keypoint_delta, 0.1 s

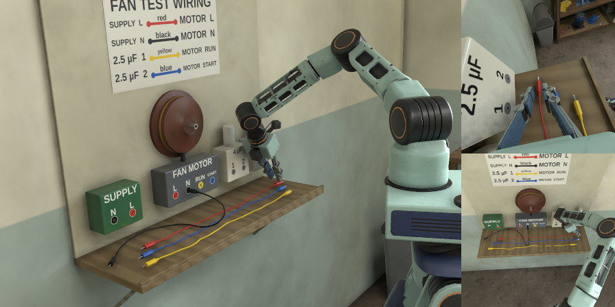R 117 542 1731, 29 81 50, 81 7 -58, 22. Camera 588, -1 26 97, 100 5 0

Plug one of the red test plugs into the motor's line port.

R501503502501500500500500499
